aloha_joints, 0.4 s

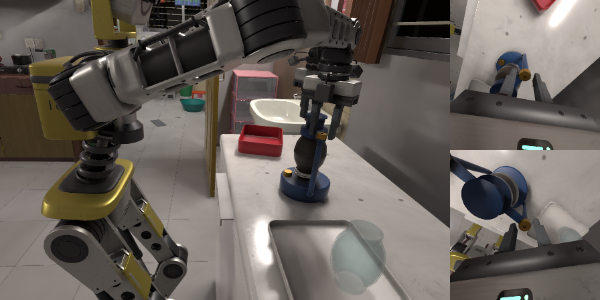R joints 116 18 -110 74 -64 87 4, 509 -84 205, 0 0 -100, 73 -68 0, 34. L joints 124 7 -131 64 -43 78 150, 532 71 207, 0 0 -100, 94 35 0, 35. Torso joints 398. Base. Camera 239 -681 412, 7 92 -40, 100 -6 5
[2.167, 0.122, -2.280, 1.122, -0.758, 1.368, 2.625, 0.31, 2.019, 0.312, -1.914, 1.289, -1.110, 1.515, 0.072, 0.31, 0.398, 0.000, 0.000, 0.000]

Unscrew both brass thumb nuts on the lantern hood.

[2.096, 0.170, -2.136, 1.122, -0.903, 1.432, 1.813, 0.31, 2.083, 0.285, -2.025, 1.290, -1.017, 1.453, 0.910, 0.31, 0.399, 0.000, 0.000, 0.000]
